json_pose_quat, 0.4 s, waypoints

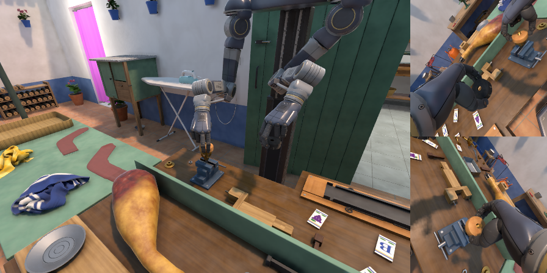R 476 -118 166, 0 0 -100, 84 54 0, 49, tips 15 12 125, 23 75 125, 6 76 125, -10 43 56, -22 42 51. L 415 118 233, 0 0 -100, -94 34 0, 52, tips 15 -13 124, 24 -80 125, 6 -80 126, -10 -43 56, -22 -42 51. Base. Camera 996 284 555, -70 -55 -46, -60 80 -4
{"right": {"position": [0.476, -0.118, 0.166], "rotation": [0.000, -0.477, -0.879, -0.001], "gripper": 0.049, "thumb": [0.015, 0.012, 0.125], "index": [0.023, 0.075, 0.125], "middle": [0.006, 0.076, 0.125], "ring": [-0.010, 0.043, 0.056], "little": [-0.022, 0.042, 0.051]}, "left": {"position": [0.415, 0.118, 0.233], "rotation": [0.001, -0.573, 0.819, -0.002], "gripper": 0.052, "thumb": [0.015, -0.013, 0.124], "index": [0.024, -0.080, 0.125], "middle": [0.006, -0.080, 0.126], "ring": [-0.010, -0.043, 0.056], "little": [-0.022, -0.042, 0.051]}, "base": [0.000, 0.000, 0.000]}

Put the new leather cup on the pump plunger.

{"right": {"position": [0.476, -0.119, 0.153], "rotation": [0.002, -0.477, -0.879, 0.000], "gripper": 0.035, "thumb": [0.015, 0.024, 0.124], "index": [0.023, 0.070, 0.125], "middle": [0.006, 0.071, 0.124], "ring": [-0.010, 0.043, 0.055], "little": [-0.021, 0.041, 0.052]}, "left": {"gripper": 0.037, "thumb": [0.016, -0.025, 0.123], "index": [0.023, -0.074, 0.125], "middle": [0.006, -0.073, 0.124]}}
